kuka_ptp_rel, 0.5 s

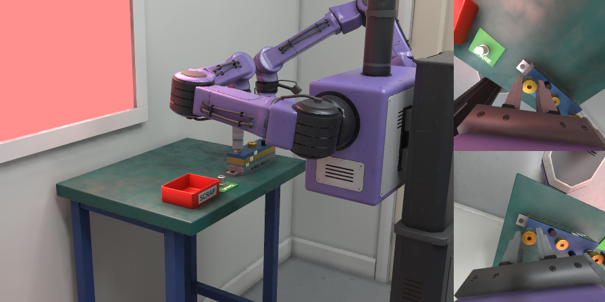R joints 147 31 28 111 -30 -70 27, 468 -207 90, 0 0 -100, -56 83 0, 29. L joints 98 10 89 87 -47 -110 -34, 460 -52 89, 0 0 -100, 55 -83 0, 29. Torso joints 638. Base. Camera -454 1236 538, 57 -77 -29, -80 -60 1

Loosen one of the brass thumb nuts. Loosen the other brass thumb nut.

R: PTP_REL {A1 -9.89, A2 9.97, A3 13.28, A4 0.03, A5 -7.49, A6 -11.58, A7 -53.46}
R: GRIP(0.4)
L: PTP_REL {A1 11.17, A2 -1.83, A3 -12.03, A4 0.38, A5 5.98, A6 12.85, A7 55.90}
L: GRIP(0.3)
